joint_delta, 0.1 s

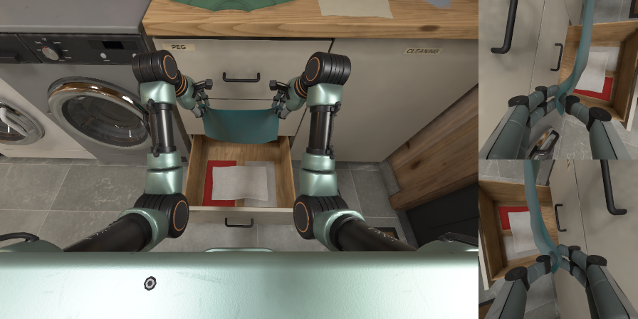R joints 27 -10 103 5 -104 9, 599 -126 686, 40 27 -88, 92 -12 38, 0, tips 0 -8 145, 12 5 147, -12 6 147. L joints 27 -12 101 4 -104 8, 603 115 687, 40 -27 -88, -92 -11 -39, 0, tips 0 8 145, 12 -6 146, -12 -6 146. Torso joints 436. Base. Head 0 60. Camera 120 0 1181, 50 0 -87, 0 -100 0

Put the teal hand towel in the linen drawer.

R501500501501498500500t500533477i500473484m500473485 L501500502500497501500t500467478i500526485m500527485 T492 B500500500
